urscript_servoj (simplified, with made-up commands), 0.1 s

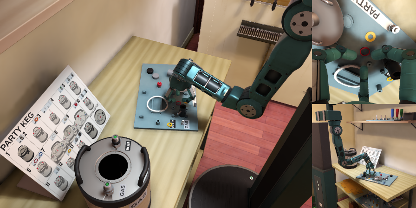R joints 20 2 102 -33 -81 -125, 389 -173 836, 0 0 -100, -24 97 0, 33, tips 0 -25 136, 21 12 136, -22 13 136. Torso joints 743. Base. Camera 321 665 1705, 14 -67 -73, -98 -20 0
servoj([0.3435, 0.0366, 1.7785, -0.5717, -1.4108, -2.1826])
rq_move(198)
set_thumb([0.000, -0.025, 0.136])
set_index([0.021, 0.012, 0.136])
set_middle([-0.022, 0.013, 0.136])
set_torso([0.743])
set_base([0.000, 0.000, 0.0000])

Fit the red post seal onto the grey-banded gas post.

servoj([0.3335, 0.0353, 1.7044, -0.6008, -1.3815, -2.0884])
rq_move(204)
set_thumb([0.000, -0.024, 0.136])
set_index([0.020, 0.011, 0.136])
set_middle([-0.021, 0.012, 0.136])
set_base([0.000, 0.000, 0.0003])
